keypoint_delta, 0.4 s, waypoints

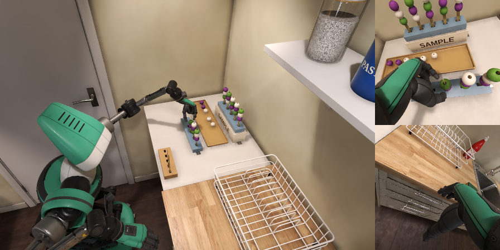R -172 896 354, 0 100 0, 100 0 8, 96, tips 15 -12 123, 21 106 124, 4 106 125, -13 107 122, -28 104 102. L 19 896 1043, 3 92 -39, -85 -18 -50, 23, tips 15 -21 125, 15 -73 126, 6 -44 66, -10 -42 58, -22 -40 53. Base. Camera 988, 0 67 74, 100 0 0

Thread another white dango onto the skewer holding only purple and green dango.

R500500500 L519493528513507507527501521t500506500i500494500m500500507r500501505l501501505 B500500500
